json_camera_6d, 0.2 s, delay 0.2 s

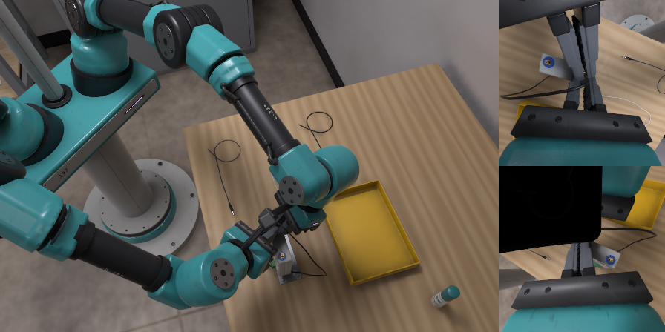R 39 139 832, 57 -27 77, 75 55 -37, 2. L 71 126 855, -39 62 68, -41 -78 48, 11. Camera 939, -6 -50 -87
{"right": {"position": [0.039, 0.139, 0.832], "rotation": [0.327, -0.792, -0.516, 0.751, 0.549, -0.367], "gripper": 0.002}, "left": {"position": [0.071, 0.126, 0.855], "rotation": [-0.828, 0.092, -0.554, -0.406, -0.780, 0.476], "gripper": 0.011}}

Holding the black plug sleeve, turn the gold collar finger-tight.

{"right": {"position": [0.039, 0.139, 0.832], "rotation": [0.329, -0.792, -0.514, 0.751, 0.550, -0.366], "gripper": 0.000}, "left": {"position": [0.064, 0.120, 0.859], "rotation": [-0.571, 0.373, -0.732, -0.783, -0.515, 0.349], "gripper": 0.022}}
